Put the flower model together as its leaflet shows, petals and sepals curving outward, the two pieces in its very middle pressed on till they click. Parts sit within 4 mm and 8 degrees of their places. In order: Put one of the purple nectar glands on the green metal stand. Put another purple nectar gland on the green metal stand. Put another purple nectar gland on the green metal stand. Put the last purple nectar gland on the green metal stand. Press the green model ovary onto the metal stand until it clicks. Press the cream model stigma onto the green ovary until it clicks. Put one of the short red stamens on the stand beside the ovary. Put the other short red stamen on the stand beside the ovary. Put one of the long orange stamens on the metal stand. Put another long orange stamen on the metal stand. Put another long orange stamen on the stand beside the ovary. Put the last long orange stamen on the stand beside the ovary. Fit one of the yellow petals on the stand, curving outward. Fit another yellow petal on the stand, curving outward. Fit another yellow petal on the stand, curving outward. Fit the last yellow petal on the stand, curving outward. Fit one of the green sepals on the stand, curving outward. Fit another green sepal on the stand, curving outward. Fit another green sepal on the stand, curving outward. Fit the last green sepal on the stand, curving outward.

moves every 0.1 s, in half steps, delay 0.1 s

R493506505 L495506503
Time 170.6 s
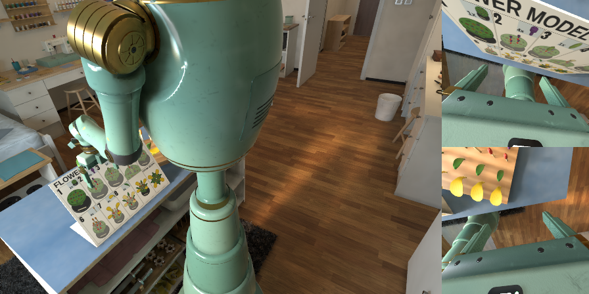C535 R473639589501600500551499586110e493590525 L377664444499600500550501587110e425599398

R487508505 L496502507
L495486505
L495462505
L497438503e550514489
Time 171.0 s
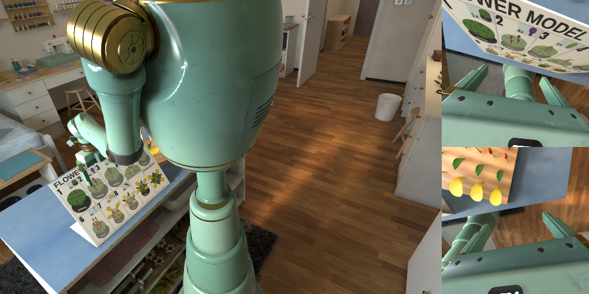C535 R473639589501600501551499586110e493590525 L377661444499600500549500587110e426599398

L497438503e539512484
L495454503e529512480
L495478505e529512482
L495494505e533512483
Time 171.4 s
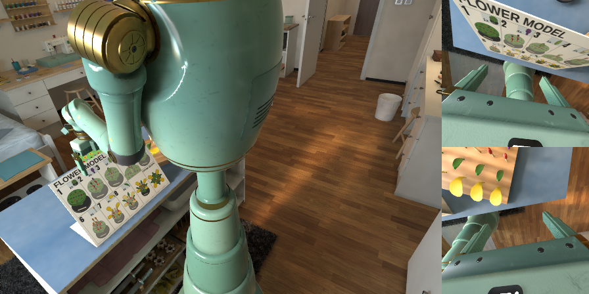C535 R473639589501600501551499586110e493590525 L377648444498600500549501587110e426600398

hold
hold
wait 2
L495508505
L494512507
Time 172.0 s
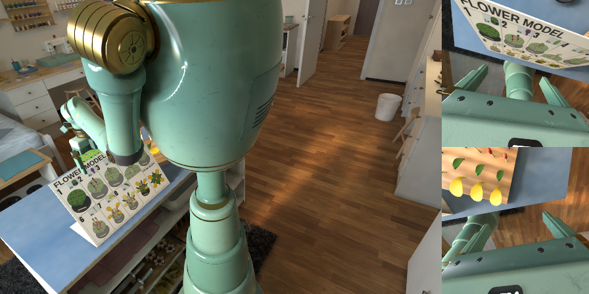C535 R473639589501600501551499586110e493590525 L377647444499600500549501587110e426600398

L492512508
L494510507
hold
hold
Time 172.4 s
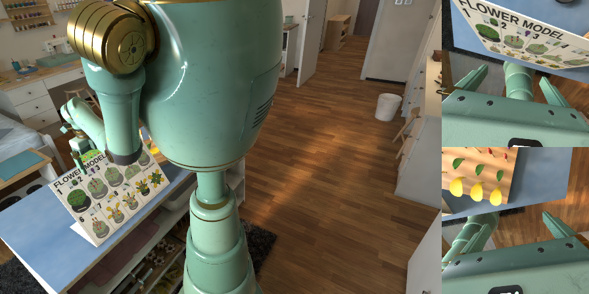C535 R473639589501600501551499586110e493590525 L377647444499600500549501587110e425599398

hold
L493506505
L475498500499500504500
L440484492498496510500e518506494
L400464479498490518500e504500501
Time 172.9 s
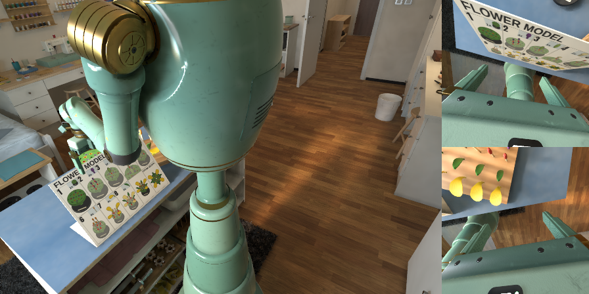C535 R473639589501600501551499586110e493590525 L374646444497600499549502587110e424599398

L363442464497486524500e486494507
L334416447495482530500e471486512
L318392427495478532500e459476517
L317370404494474534500e452466522
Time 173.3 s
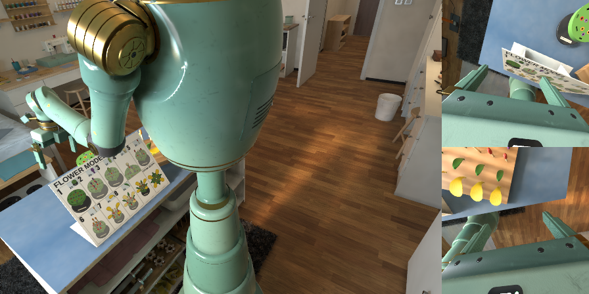C535 R473639589501600501551499586110e493590525 L346631434480598496537512592110e414594401

L328354384493470531500e447456527
L344342366493466529500e442444530
L373346356495466521500e444434530
L402352348498466516500e441422532
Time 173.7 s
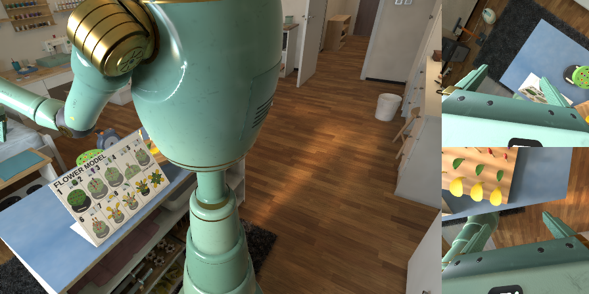C535 R473639589501600501551499586110e493590525 L316604412464592488517519597110e396581406

L435372354503468507500e448416531
L465394369508472500500e454410529
L486418390512478494500e463406526
L500440412514484491500e470404524
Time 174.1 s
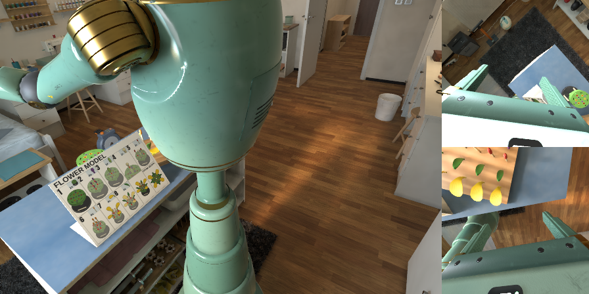C535 R473639589501600501551499586110e493590525 L303574379463591483492515599110e381561409

L509460436515490487500e477406521
L512472458518496486500e485410519
L514480476517502488500e489418514
L511486488515504489500e497432514
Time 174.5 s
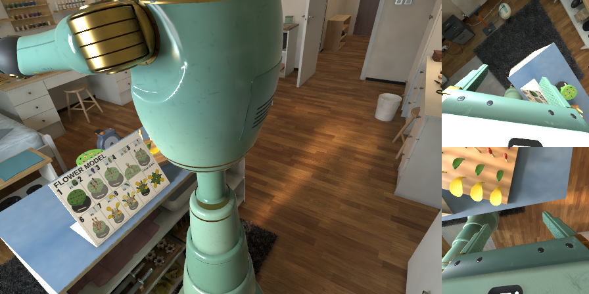C535 R473639589501600501551499586110e493590525 L306565367471596493488503599110e375542410

L507492495510506490500e498444510
L500496498508504494500e500460508
L496498499
hold
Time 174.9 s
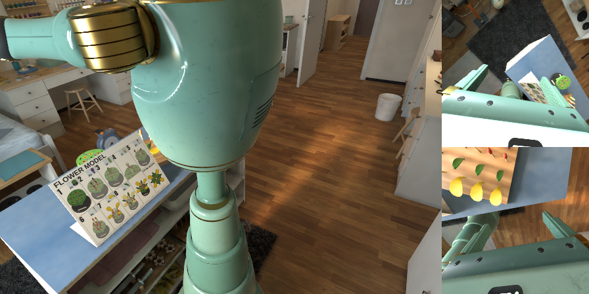C535 R473639589501600501551499586110e493590525 L309564366476597502491496600110e373531410

hold
hold
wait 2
L488498497
hold
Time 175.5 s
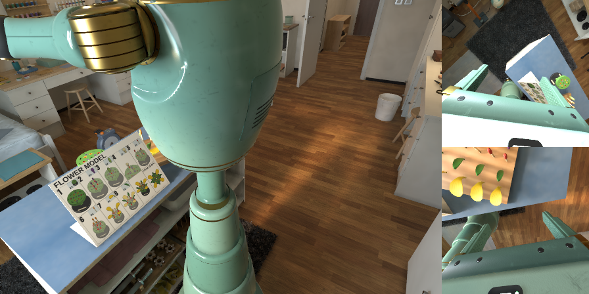C535 R473639589501600501551499586110e493590525 L309564366476597502491496600110e373531410

hold
hold
B500499497
B499497488
B499494476
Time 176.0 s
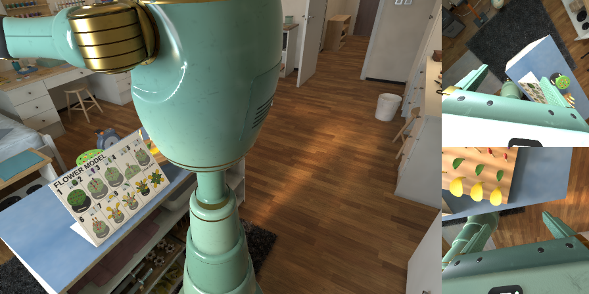C535 R474639589501600501552499586110e493590525 L309563367476597502491496600110e373531410

B498491463
B497488451
B496485440
B496483432
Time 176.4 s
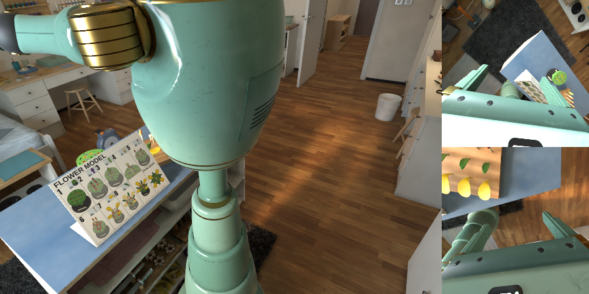C535 R492639592502600501560499580110e505590525 L306563386477597504501496600110e374531423

B495482426
B495481422
B494480419
B495481421
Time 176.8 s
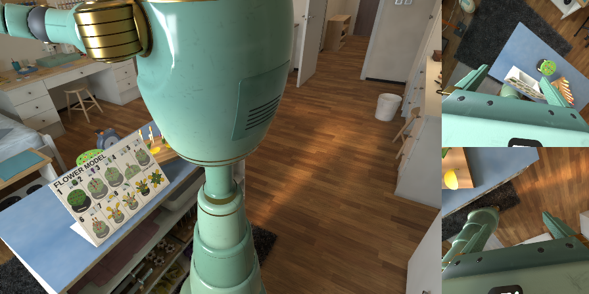C535 R532639590502600500575499566110e531590523 L307563428478597509522496597110e381531450

B495481423
B495482429
B496484437
B497487446
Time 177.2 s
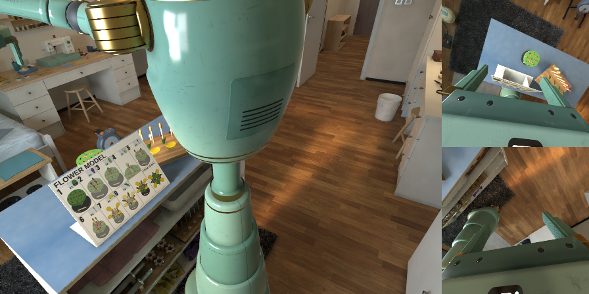C535 R569639582501600500586499550110e557590514 L316563466480597513541496591110e395531476

B497490457
B498493470
B499495483
B500498492
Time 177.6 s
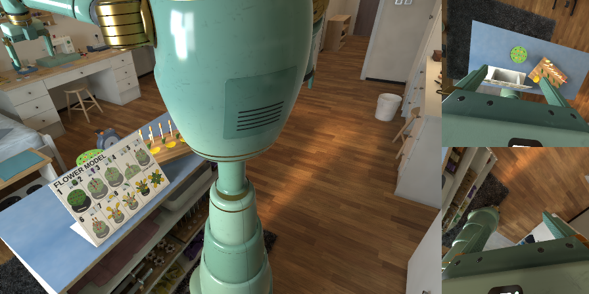C535 R596640570501600500593499536110e571590507 L329563495482597516554496584110e405531489

B502498488
B505497477
B507495464
B509494453
